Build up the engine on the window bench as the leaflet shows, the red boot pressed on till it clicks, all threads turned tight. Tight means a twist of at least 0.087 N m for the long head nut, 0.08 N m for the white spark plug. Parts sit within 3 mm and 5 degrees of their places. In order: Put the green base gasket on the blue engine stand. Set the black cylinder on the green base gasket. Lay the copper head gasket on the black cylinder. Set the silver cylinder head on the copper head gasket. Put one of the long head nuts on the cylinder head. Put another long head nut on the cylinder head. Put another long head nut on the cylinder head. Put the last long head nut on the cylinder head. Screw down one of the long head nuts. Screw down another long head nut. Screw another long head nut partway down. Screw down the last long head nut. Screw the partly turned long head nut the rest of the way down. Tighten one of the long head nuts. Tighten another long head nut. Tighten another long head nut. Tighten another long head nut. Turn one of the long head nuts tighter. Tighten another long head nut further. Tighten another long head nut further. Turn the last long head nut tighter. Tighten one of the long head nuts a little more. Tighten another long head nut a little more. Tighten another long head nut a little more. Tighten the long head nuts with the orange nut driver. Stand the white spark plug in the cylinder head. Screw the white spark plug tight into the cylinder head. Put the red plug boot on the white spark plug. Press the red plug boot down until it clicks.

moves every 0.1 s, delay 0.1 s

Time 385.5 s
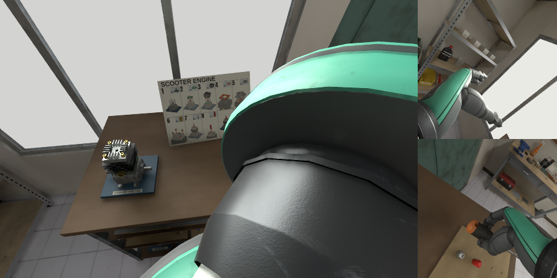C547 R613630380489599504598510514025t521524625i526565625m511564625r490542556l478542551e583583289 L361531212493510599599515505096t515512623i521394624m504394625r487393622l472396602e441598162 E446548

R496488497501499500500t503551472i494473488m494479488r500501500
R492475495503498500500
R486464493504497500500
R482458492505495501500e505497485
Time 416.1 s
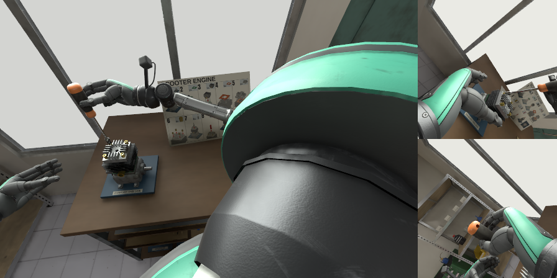C547 R412571350422503438438499578026t515524624i524565625m506565625r490543556l478542551e544582333 L387608318574512566565465433096t515512623i521394624m504394625r487393622l472396602e422591205 E446548

R498499499499506499500e509478515
R496498496500507499500
R498498496500507500500
R499497495500506501500
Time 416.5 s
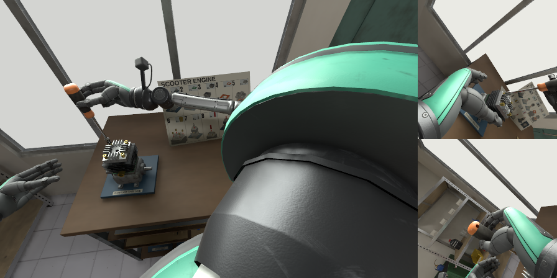C547 R411572350417504445444500583026t515524624i524565625m506565625r490543556l478542551e547573339 L387608318574512566565465433096t515512623i521394624m504394625r487393622l472396602e422591205 E446548

R502498499500508501500e501456519
R504498503500509501500
R504499502500509500500
R500499499500499500500i497481493m500487494
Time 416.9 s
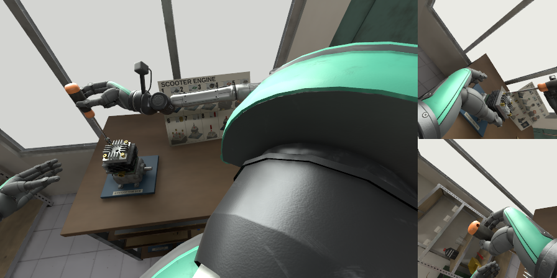C547 R412572350411503454454501589026t514525624i524566626m506566626r490543556l478542551e548556346 L387608318574512566565465433096t515512623i521394624m504394625r487393622l472396602e422591205 E446548

hold
hold
hold
hold
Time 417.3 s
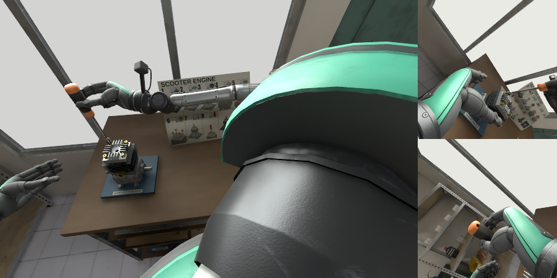C547 R412572350412503452452501588026t514525624i523566626m506566626r490543556l478542551e548557346 L387608318574512566565465433096t515512623i521394624m504394625r487393622l472396602e422591205 E446548

R500496496501495502500
R500497499501493501500e501513495
R501497503500495500500e499504499
R501496501500495500500e499496502
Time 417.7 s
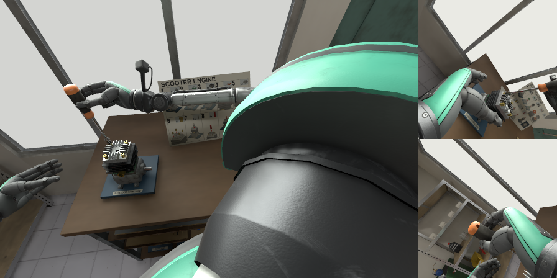C547 R412572350416503446446500584026t514525624i522566625m506566625r490543556l478542551e548560345 L387608318574512566565465433096t515512623i521394624m504394625r487393622l472396602e422591205 E446548

R501496500
R502492499
R505492496499498500500
R510495492499497500500
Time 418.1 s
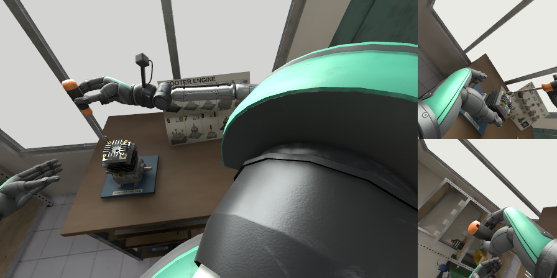C547 R412568350418503443443500582026t515525624i522566625m506566625r490543556l478542551e548559345 L387608318574512566565465433096t515512623i521394624m504394625r487393622l472396602e422591205 E446548

R515497488500495500500
R519500484499493499500
R522499484499493499500
R521500484499494500500
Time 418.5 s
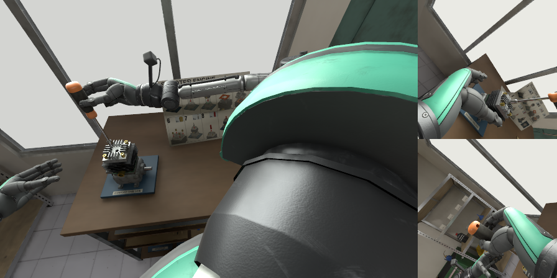C547 R419568345422502437437502578026t515525624i522566625m506566625r490543556l478542551e552551347 L387608318574512566565465433096t515512623i521394624m504394625r487393622l472396602e422591205 E446548

R518501485499494500500
R514502488499495500500
R508505493500497500500
R503507498
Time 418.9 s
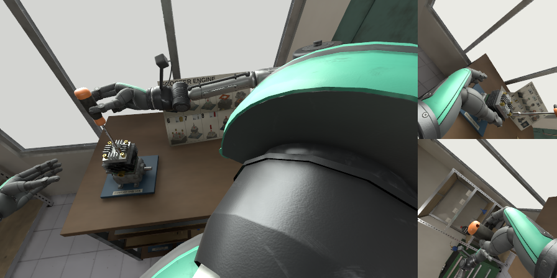C547 R427568339427501432432503573026t515525624i522566625m506566625r490543556l478542551e558545346 L387608318574512566565465433096t515512623i521394624m504394625r487393622l472396602e422591205 E446548

hold
hold
hold
R500501502500499500500
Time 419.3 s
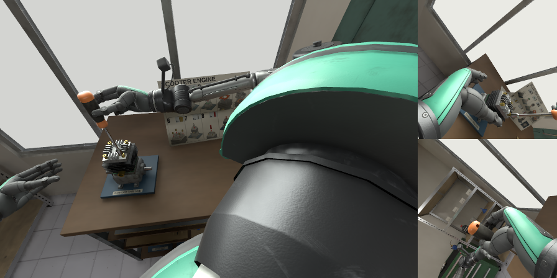C547 R427570339427502432432503573026t515525624i522566625m506566625r490543556l478542551e558545345 L387608318574512566565465433096t515512623i521394624m504394625r487393622l472396602e422591205 E446548

R500502504
R500502503500499500500
R500502502
R500503501
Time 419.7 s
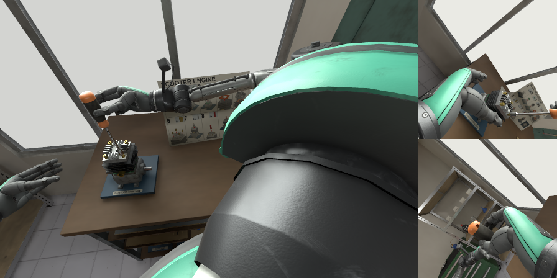C547 R427571340428502431431503572026t515525624i522566625m506566625r490543556l478542551e557545346 L387608318574512566565465433096t515512623i521394624m504394625r487393622l472396602e422591205 E446548

R500504500
R500503499
hold
hold
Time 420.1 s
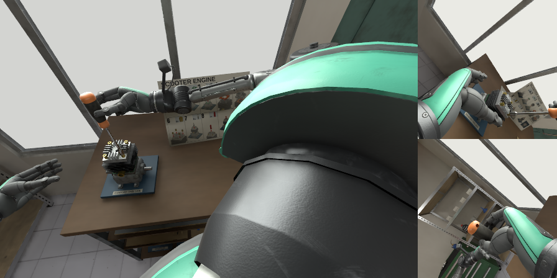C547 R427571341428501431431502572026t515525624i523566625m507566625r490543556l478542551e557546346 L387608318574512566565465433096t515512623i521394624m504394625r487393622l472396602e422591205 E446548

hold
R500500500
R500497500
R500498500
R501500499500501500500
R501502499
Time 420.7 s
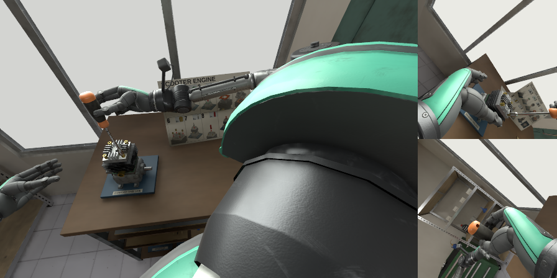C547 R427571341428502431431503572026t515525624i523566625m506565625r490543556l478542551e557545346 L387608318574512566565465433096t515512623i521394624m504394625r487393622l472396602e422591205 E446548

hold
R500503500
R500504500
R500503500
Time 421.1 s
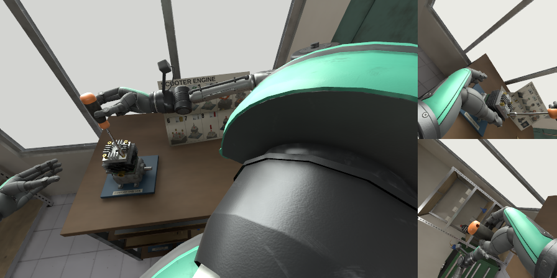C547 R427572340427502431431503573026t515525624i523566625m506565625r490543556l478542551e557546346 L387608318574512566565465433096t515512623i521394624m504394625r487393622l472396602e422591205 E446548

hold
hold
hold
R500499500500504500500
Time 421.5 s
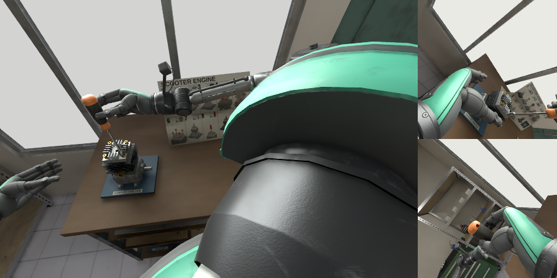C547 R427573340427502431431503573026t515525624i523566625m506565625r490543556l478542551e557546346 L387608318574512566565465433096t515512623i521394624m504394625r487393622l472396602e422591205 E446548

R500500500500507500500
R501500500500508500500
R501500499500508500500
R501500499500508500500
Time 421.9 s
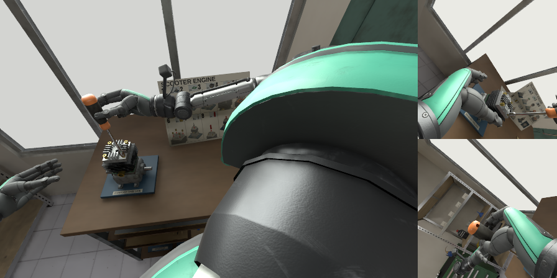C547 R427573341421502438438503579026t515525624i523566625m506565625r490543556l478542551e558547345 L387608318574512566565465433096t515512623i521394624m504394625r487393622l472396602e422591205 E446548

R501500500500508500500
R500500500500499500500
R499500501
hold
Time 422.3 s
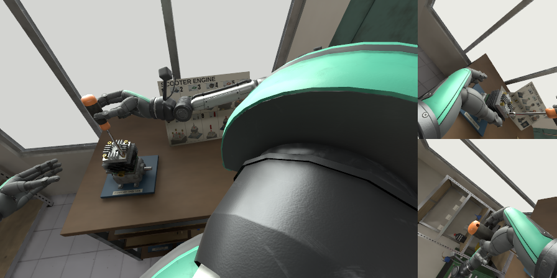C547 R427573340420502440440503580026t515525624i523566625m506566625r490543556l478542551e559547345 L387608318574512566565465433096t515512623i521394624m504394625r487393622l472396602e422591205 E446548

hold
hold
R500499500500498500500
R499499500500495500500
R498499501500493500500
